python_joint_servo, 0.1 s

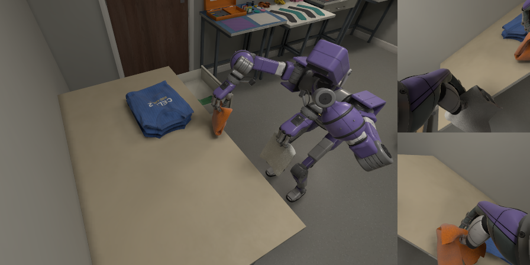R joints 142 40 -76 89 72 -88 48, 642 -162 967, 0 0 -100, 100 -1 0, 8, tips 11 36 123, 22 59 125, 4 60 125, -13 56 122. L joints 137 44 -60 108 73 -104 56, 551 159 998, 0 0 -100, -100 0 0, 4, tips 12 -41 123, 20 -59 125, 5 -60 125, -12 -55 122. Torso joints 218. Base. Camera 1165 524 1697, -34 -59 -73, -87 49 2
right.servo_j([2.472, 0.694, -1.327, 1.561, 1.251, -1.538, 0.838])
right.gripper.move(0.008)
right.move_thumb(0.011, 0.036, 0.123)
right.move_index(0.022, 0.059, 0.125)
right.move_middle(0.004, 0.060, 0.125)
right.move_ring(-0.013, 0.056, 0.122)
left.servo_j([2.392, 0.774, -1.045, 1.890, 1.275, -1.823, 0.980])
left.gripper.move(0.004)
left.move_thumb(0.012, -0.041, 0.123)
left.move_index(0.020, -0.059, 0.125)
left.move_middle(0.005, -0.060, 0.125)
left.move_ring(-0.012, -0.055, 0.122)
torso.move(0.218)
base.move(0.000, 0.000, 0.000)

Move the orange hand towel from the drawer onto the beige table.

right.servo_j([2.472, 0.694, -1.327, 1.561, 1.250, -1.539, 0.839])
right.gripper.move(0.000)
right.move_thumb(0.017, 0.055, 0.116)
right.move_index(0.021, 0.049, 0.121)
right.move_middle(0.004, 0.053, 0.123)
right.move_ring(-0.013, 0.054, 0.121)
left.servo_j([2.392, 0.773, -1.046, 1.890, 1.275, -1.824, 0.981])
left.gripper.move(0.000)
left.move_thumb(0.018, -0.058, 0.116)
left.move_index(0.020, -0.049, 0.121)
left.move_middle(0.005, -0.054, 0.123)
left.move_ring(-0.012, -0.054, 0.122)
base.move(0.003, 0.018, 0.000)
